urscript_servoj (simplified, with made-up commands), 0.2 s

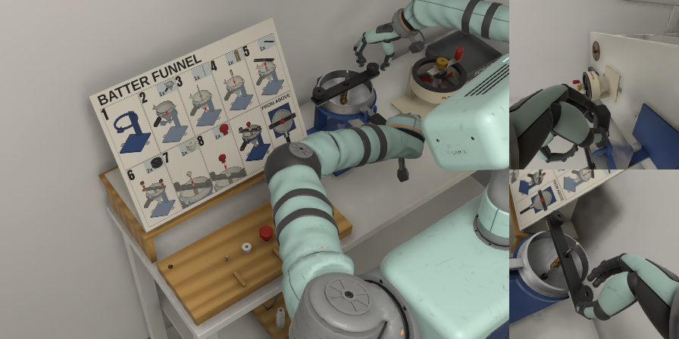R joints 66 68 -66 73 115 -53 -4, 598 -346 228, 1 1 -100, 86 52 1, 35, tips 12 15 104, 20 63 105, 6 63 105. L joints 91 -5 -93 70 41 -51 37, 444 -270 186, 71 0 -71, 0 100 0, 18, tips 12 -23 104, 18 -54 105, 2 -55 105. Torso joints 330. Base. Camera -239 542 1230, 55 -37 -75, -57 -82 -1
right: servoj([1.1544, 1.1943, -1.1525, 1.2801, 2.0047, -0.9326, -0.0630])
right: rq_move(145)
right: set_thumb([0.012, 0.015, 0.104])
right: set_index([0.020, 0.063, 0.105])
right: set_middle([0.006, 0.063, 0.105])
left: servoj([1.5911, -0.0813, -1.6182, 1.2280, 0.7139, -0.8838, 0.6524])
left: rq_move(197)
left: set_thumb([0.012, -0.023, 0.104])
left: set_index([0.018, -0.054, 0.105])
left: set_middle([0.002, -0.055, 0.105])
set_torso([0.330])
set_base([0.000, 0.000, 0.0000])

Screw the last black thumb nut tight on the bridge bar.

right: servoj([1.1855, 1.1937, -1.1392, 1.2831, 2.0372, -0.9929, -0.0745])
right: rq_move(135)
right: set_thumb([0.013, 0.015, 0.104])
right: set_index([0.020, 0.065, 0.105])
right: set_middle([0.005, 0.064, 0.105])
left: servoj([1.5917, -0.0801, -1.6181, 1.2288, 0.7150, -0.8834, 0.6513])
left: rq_move(243)
left: set_thumb([0.014, -0.048, 0.095])
left: set_index([0.017, -0.037, 0.098])
left: set_middle([0.003, -0.047, 0.102])
